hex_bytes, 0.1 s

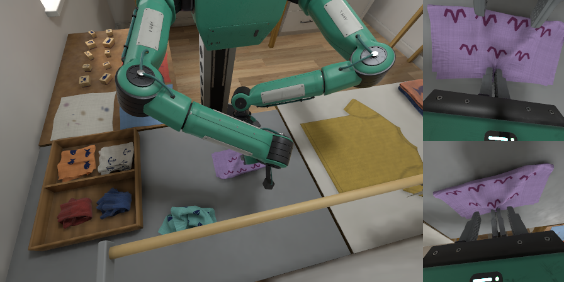R 162 638 332, -11 91 40, -97 -1 -24, 50. L 143 703 410, 9 91 -41, -97 -1 -24, 6. Base. Camera 719, 2 85 52, 100 -3 0

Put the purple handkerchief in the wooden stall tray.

8008008008008008008B381C7FB7C6800800800EF7800800800
